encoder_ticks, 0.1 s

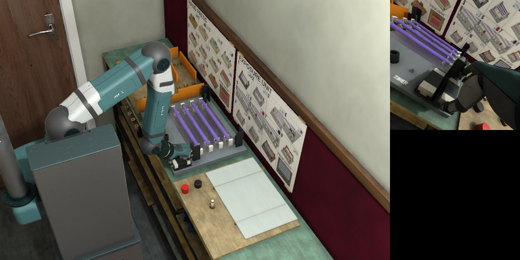R joints 80 63 130 -57 15, 156 -405 871, 17 -10 -98, -3 -99 10, 43, tips 15 7 124, 16 85 126, 6 45 62. Torso joints 811. Base. Camera -1027 53 2225, 67 -29 -68, -40 -92 0
2957,2764,3528,1403,2216,43,15,7,124,16,85,126,6,45,62,811,0,0,2048

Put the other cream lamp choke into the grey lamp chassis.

2957,2765,3527,1405,2218,49,15,2,124,16,90,126,6,45,62,811,0,0,2048
